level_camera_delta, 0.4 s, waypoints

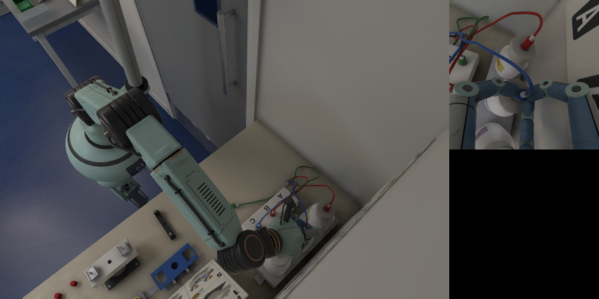R 174 758 199, 69 64 33, 49 -7 -87, 8, tips 0 -17 132, 10 6 129, -3 8 129. Base. Camera 922, -5 86 51, 100 5 0

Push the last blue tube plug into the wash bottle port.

R500512497500500500492t500518487i484491486m513487485 B500500500
